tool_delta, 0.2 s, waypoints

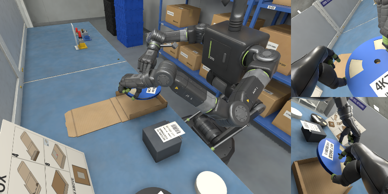R 21 440 703, -12 94 -32, -36 -34 -87, 32, tips 15 14 124, 15 79 125, 6 44 75, -10 40 66, -21 39 60. L -72 439 569, -32 94 12, 87 34 -37, 32, tips 15 -14 124, 15 -79 126, 6 -44 74, -10 -40 66, -22 -39 60. Base. Camera 1386, 1 62 78, 100 -2 0

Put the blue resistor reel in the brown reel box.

R501503500500500500486t501511499i500501500m501500500r500500500l500499500 L502500501500501499499t508499500i500500500m500501500r501500500l500500499 B501475487
